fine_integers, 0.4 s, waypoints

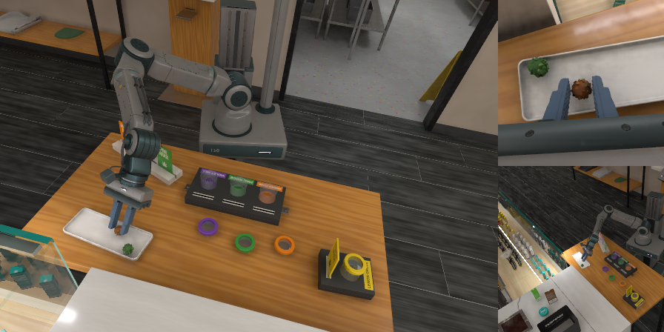R 634 -307 34, 52 -27 -81, -47 -88 0, 26. Camera 1151 -70 748, -72 11 -68, 5 99 10
63403,-30668,3365,27710,-6967,8953,2644

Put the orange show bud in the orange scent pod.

63382,-30623,3750,27700,-6963,8967,2515
